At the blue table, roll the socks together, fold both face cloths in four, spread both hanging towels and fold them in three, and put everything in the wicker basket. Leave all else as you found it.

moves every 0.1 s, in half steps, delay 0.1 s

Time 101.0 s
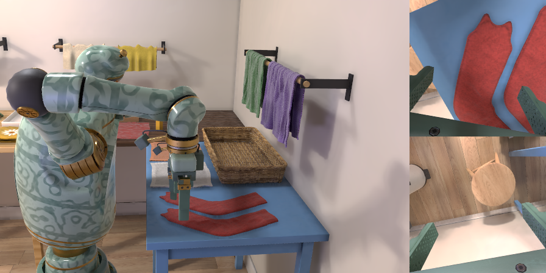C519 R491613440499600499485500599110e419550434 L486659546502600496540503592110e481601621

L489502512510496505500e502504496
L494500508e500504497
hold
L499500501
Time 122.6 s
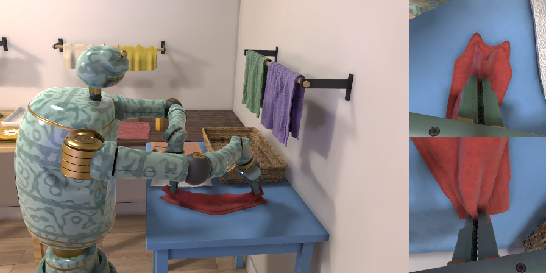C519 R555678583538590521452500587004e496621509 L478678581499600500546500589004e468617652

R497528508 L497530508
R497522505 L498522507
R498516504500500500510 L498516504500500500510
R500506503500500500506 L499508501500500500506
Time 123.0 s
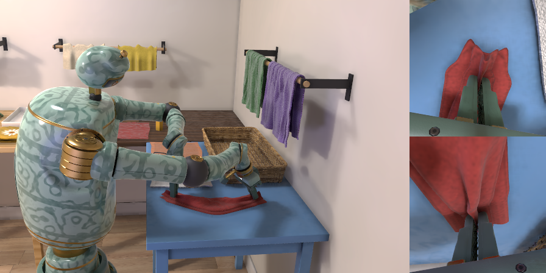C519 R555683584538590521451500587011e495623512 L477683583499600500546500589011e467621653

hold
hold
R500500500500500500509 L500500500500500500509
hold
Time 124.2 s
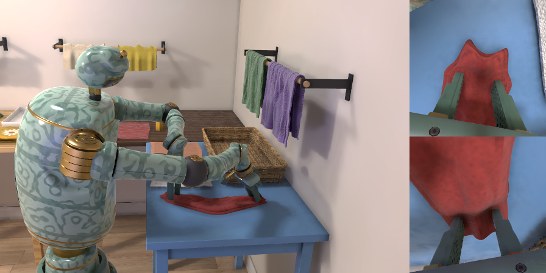C519 R555683585538590521451500587046e495624512 L477683583499600500546500589047e466621653

hold
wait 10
R496492498500500503500 L499490501
R495482497497498505500 L499478501
R492466497497496505500 L500464503e500480506
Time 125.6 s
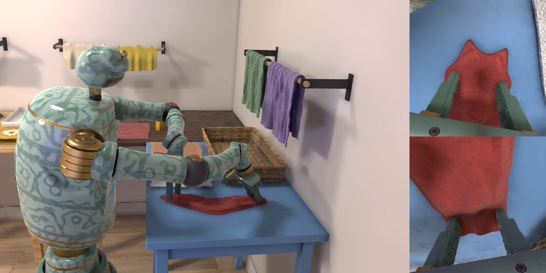C519 R554682584537590521451500587047e495623512 L477682583499600500546500589047e467620653

R489456496497496505500 L498454504
R485452495495498507500 L497452505
R483452493495498507500 L498456507500502500500
R482462492495498507500 L502462509496512498500
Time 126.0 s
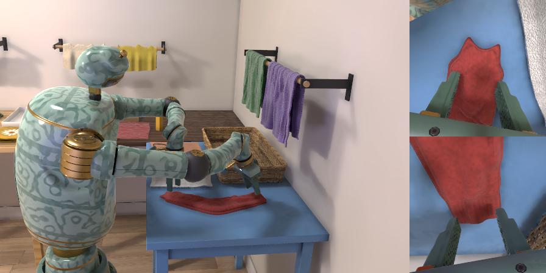C519 R552673584533593519449500586047e496619511 L477673584500600500546500589047e467615655

R481472490497498505500e506478489 L504468510495524497500
R472484493495492507500 L505470517493530495500
R464492489494488508497 L508472525493530495500
R453496486494486508500 L515472532492530497500
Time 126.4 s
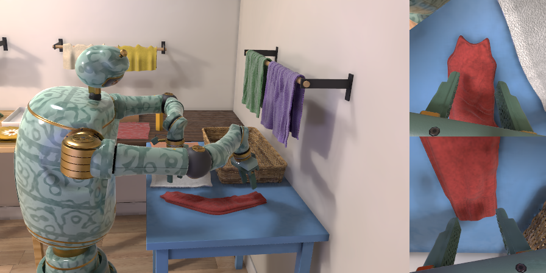C519 R546668581527595517445501583044e498615508 L479665588502600495562503578047e462611661

R443498487494486508500 L518472535492532497500
R434498486494486508500 L519472539490532495500
R427498484494486508500 L520472544492530494500
R422498484494486508500 L523474547493530495500
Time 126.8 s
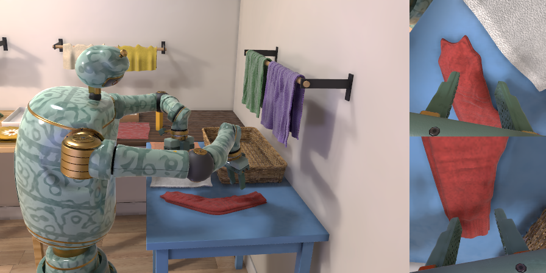C519 R535668579521596516438501578044e499614502 L482660595503599488577505564047e456612667

R420500482492486509497 L524474548493530495500
R420500485492486509500 L525474550492530497500
R420500488492484509500 L524476551492532497500
R426500488494486508500 L522478550493532495500
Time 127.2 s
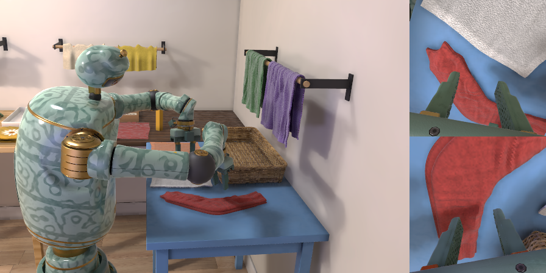C519 R517668575514598513429501570041e500613496 L488654607502598481590506542047e445612675

R433500490494486508500 L524478548493530495500
R437502495493488507500 L523480547493530495500
R440504502491490502500 L520482544492530494500
R439508509493490501500 L519484539492530494500
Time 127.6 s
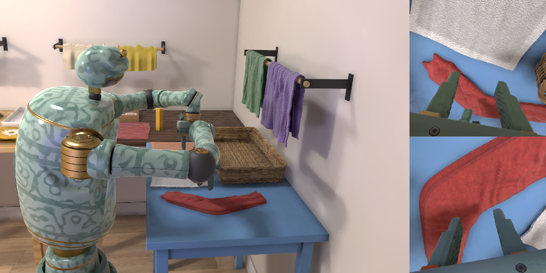C519 R504668574509599509423502564041e500611497 L493650617501597475598505521047e440612678

R434510513493490501497 L518486535493530495500
R434512516493490501500 L515488529492532497500
R435514520493492501500 L510490523492532497500
R435516523493492501500 L506494516493530495500
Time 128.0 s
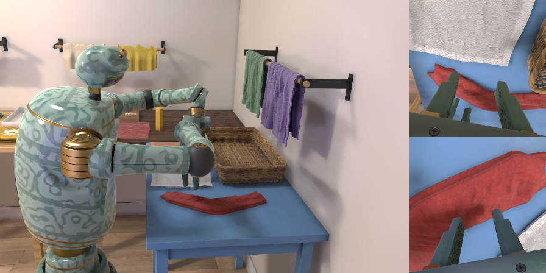C519 R492670577509599505419504559038e499610501 L496648623497595470600503500047e439613678

R438518523493490498500 L504494510493528495500
R443516523494490500500 L501496504495518497500
R448516522493490501500
R453514520493490501500 L499500499
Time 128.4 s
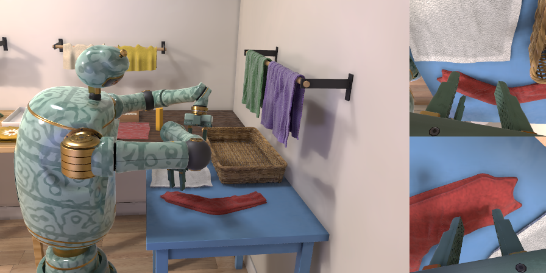C519 R478674582509600500415508552038e496610514 L496647625495594466599500484047e439614678

R461510516494490500497
R474506513494492500500
R484504506494492500500
R491502502
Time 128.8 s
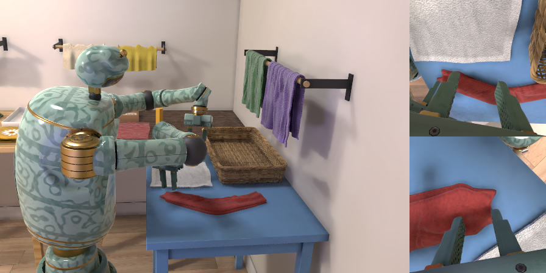C519 R472676585509599496412510546035e494610521 L496647625495594466599500484047e439614678

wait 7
L499498499
hold
hold
hold
R500504500
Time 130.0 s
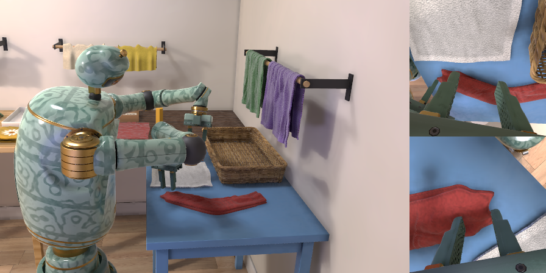C519 R472676585509599496411510545035e494610521 L496647625495594466599500484047e439614678

R500508500
R500514500
R497520500
R497522500
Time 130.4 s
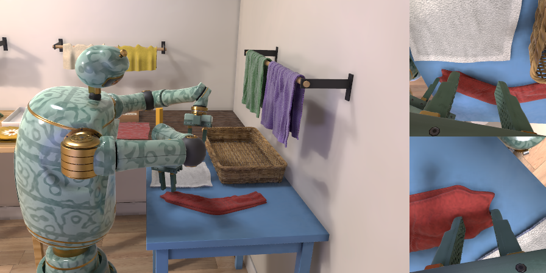C519 R472679585509599496411510545035e493611521 L496647625495594466599500484047e439614678

R499520501499500499500
R500516500
R500512500e499514501
Re500514497
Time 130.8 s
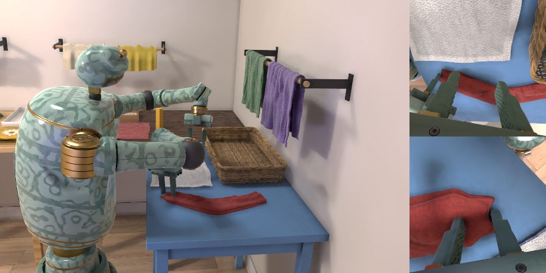C519 R472683585510599495411511545035e493615522 L496647625495594466599500484047e439614678

hold
hold
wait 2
R499502499
R499504499
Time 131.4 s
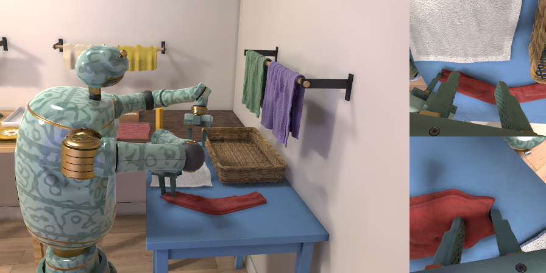C519 R472683585510599495412511545035e493616521 L496647625495594466599500484047e439614678

R499504499
R500504500499500501495
R501504499
R503504497500500500494
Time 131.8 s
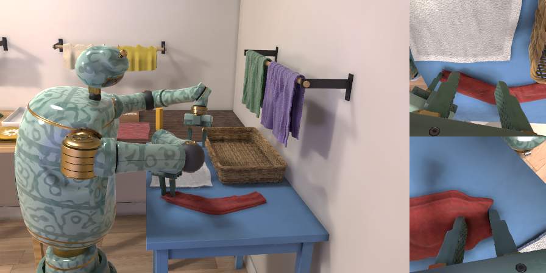C519 R472684585509599494411511545030e493616522 L496647624495594466599500484047e439614678

R504504496
R504504496500500500495
R506504498
R506502498500500500494
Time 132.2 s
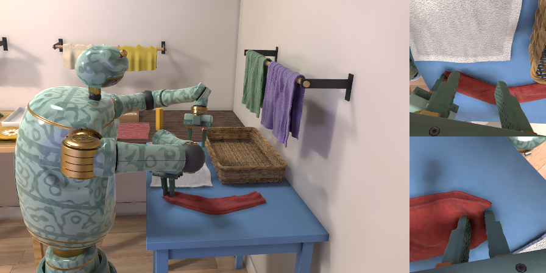C519 R473684585509599495411510545020e493616521 L496647624495594466599500484047e439614678

R506504495
R504504496500500500495
R504504496
R504504496500500500497
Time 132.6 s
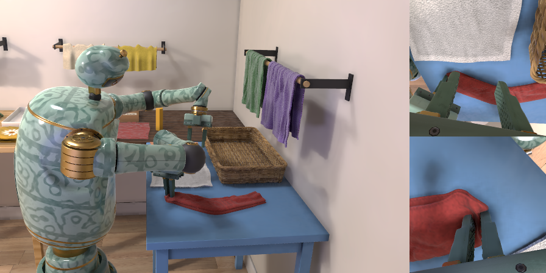C519 R474684584509599495411511545010e493616520 L496647624495594466599500484047e439614678

R506504495
R507504496
R506502498
R504504496
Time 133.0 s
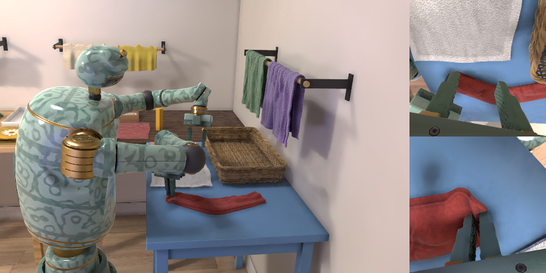C519 R475684584509599495411510545007e494616519 L496647624495594466599500484047e439614678

R504504496
hold
hold
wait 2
R501496499503500503500
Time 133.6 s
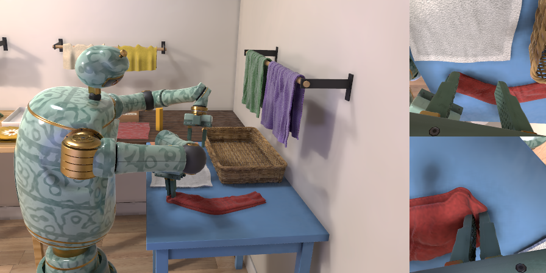C519 R475684584509599495411510545007e494616519 L496647625495594466599500484047e439614678

R503492497502500506500
R504484496504500507500
R504476496505500509500
R506472495505500509500
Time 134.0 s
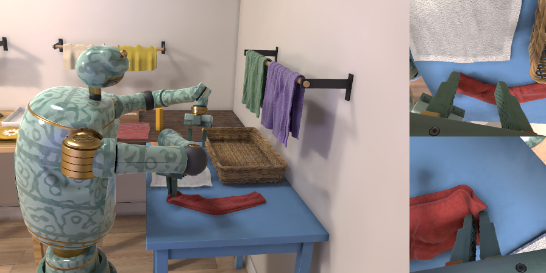C519 R476682583505600497411506546007e495616517 L496647624495594466599500484047e439614678

R509474495505500509500
R510478494509500516500
R515480492513500523500
R518482490514500528500
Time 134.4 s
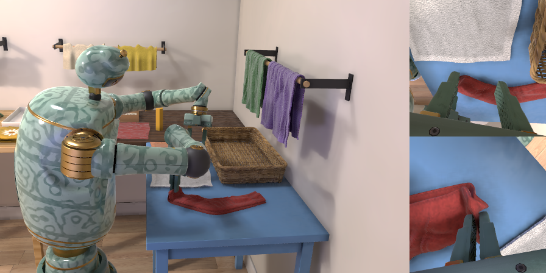C519 R478676582492600504411491545006e497617508 L496647625495594466599500484047e439614678

R522484489515500526500
R523486487517500528500
R523490487515500529500
R522496489514500528500
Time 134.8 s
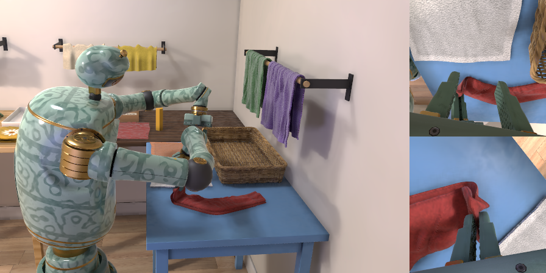C519 R483674579475596513415471544006e498621501 L496647625495594466599500484047e439614678

R522500489514500525500
R523504487513500523500
R523508487513500523500
R520510490514500525500
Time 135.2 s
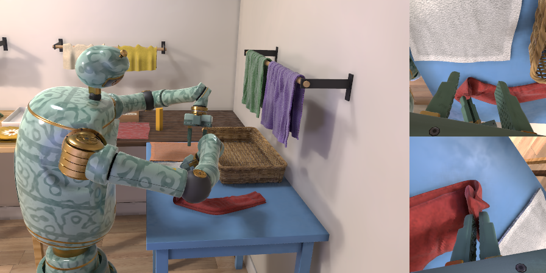C519 R487674577457588522422452540006e497627494 L496647624495594466599500484047e439614678

R518510490514500525500
R515512492510500520500
R512514492508500515500
R510516494508500515500
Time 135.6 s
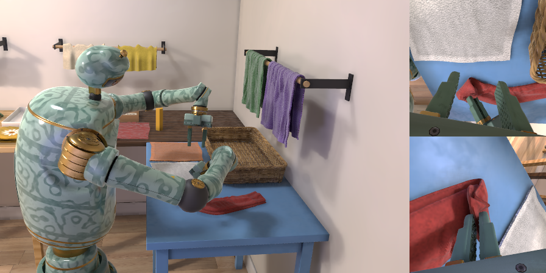C519 R491677575442576529432435534006e495634492 L496647624495594466599500484047e439614678

R510516494508500515500
R507514496506500513500
R504508499508500512500
R500504500
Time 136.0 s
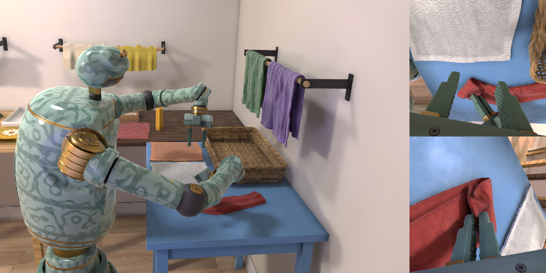C519 R493680574435568533439427531006e494637492 L496647625495594466599500484047e439614678

hold
hold
hold
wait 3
R499498501499500501503
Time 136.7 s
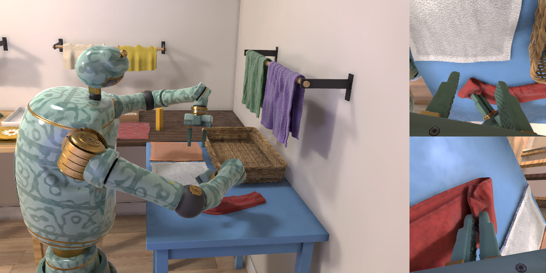C519 R493680574434567534440426530006e494638492 L496647624495594466599500484047e439614678

R497496500499500501511
R496494501
R494492502500500500509
R493492504
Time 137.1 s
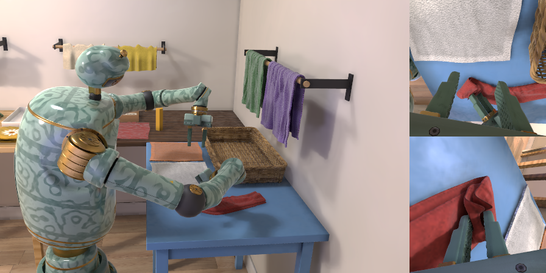C519 R493680574434567533440426531026e494637493 L496647624495594466599500484047e439614678

R494490502
R501488499500500497500
R510484494499500496500
R516480491498500494500
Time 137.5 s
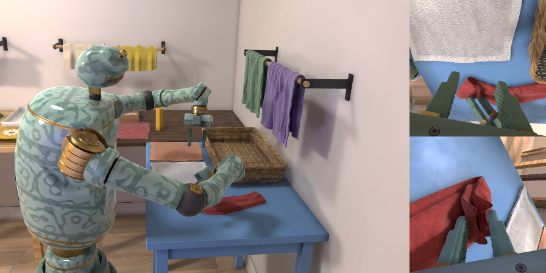C519 R492677575435568533439427531026e494636492 L496647624495594466599500484047e439614678

R519478488498500494504
R518478490498500494500
R512480492496500493503
R504484496491500484500
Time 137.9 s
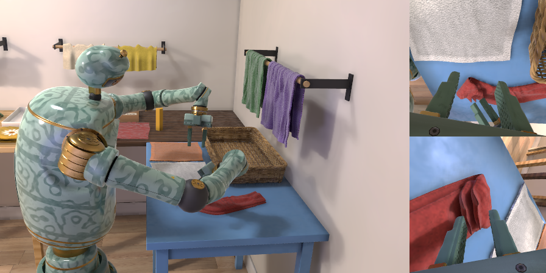C519 R496673573438571532436430532033e496633491 L496647624495594466599500484047e439614678

R500488500487500477503
R496488501485500471500
R490488504483500469500
R486488505485500471500
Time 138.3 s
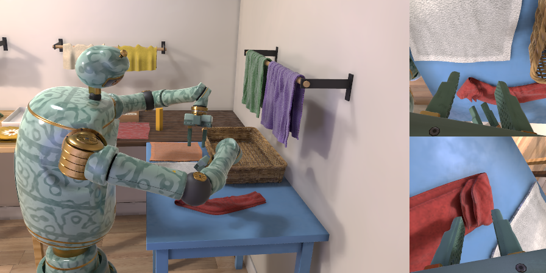C519 R496670573454586524424448539036e498625491 L496647624495594466599500484047e439614678

R484490506485500471505
R483490507485500471500
R483488507485500471504
R483488507485500471500
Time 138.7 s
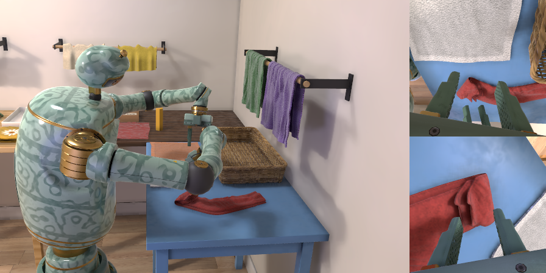C519 R493668574474596514415470543045e499618495 L496647624495594466599500484047e439614678

R485490508483500472500
R487492506483500472500
R488494505485500471505
R494494502485500471500e495468537
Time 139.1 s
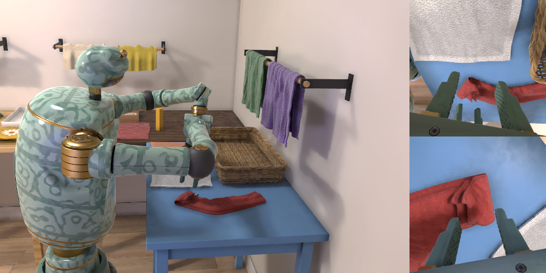C519 R491667576492600504411491546050e500611500 L496647625495594466599500484047e439614678

R497496500486500472500
R499498499491500484500
R500498500496500493500
hold
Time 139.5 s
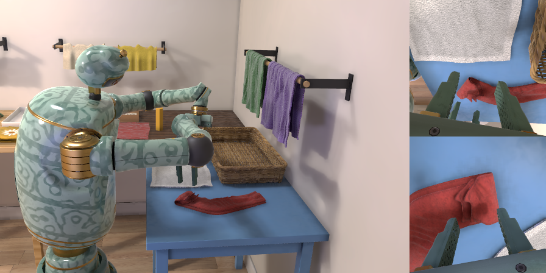C519 R490666576508600496411509546050e498605507 L496647625495594466599500484047e439614678

hold
R497502500495500491500
R494506502488500481497
R487512509487500477500
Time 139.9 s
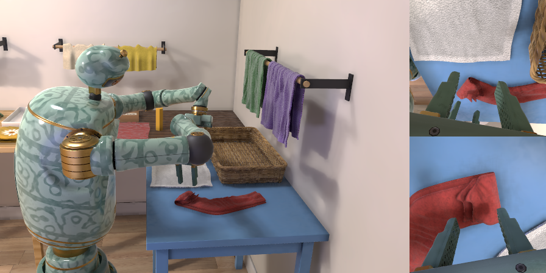C519 R490667576515599492412517545047e497602510 L496647624495594466599500484047e439614678

R482516513489500475500
R481518512489500475500
R481520512487500477500
R485522510487500477500
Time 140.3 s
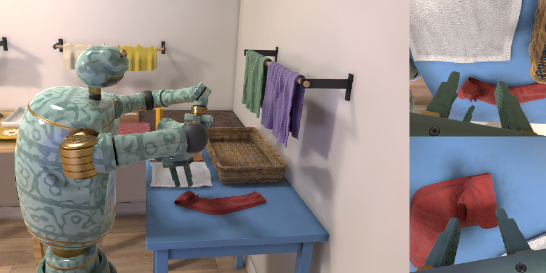C519 R486671579532593484417536543047e493599522 L496647624495594466599500484047e439614678

R490520506487500477497
R496520501490500482500
R499522499494500487500
R501524499495500491500e493524514
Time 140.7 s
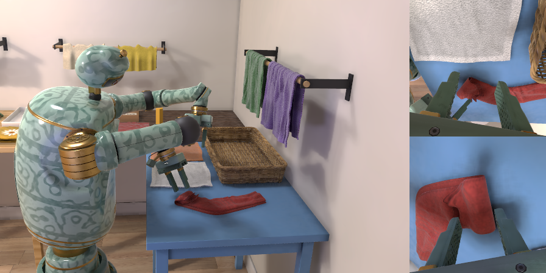C519 R485675580545587477423550540044e488599531 L496647625495594466599500484047e439614678

R501522499496500493500e497530508
R501518499496500493500e497526508
R503514497496498493496e497520505
R504510496498500494500e499514501
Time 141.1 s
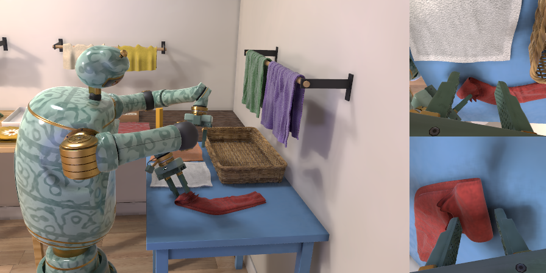C519 R486679579549583475426555538041e487604533 L496647625495594466599500484047e439614678

R507504493500500497497
R510502494
R510502494500500500494
R504504496
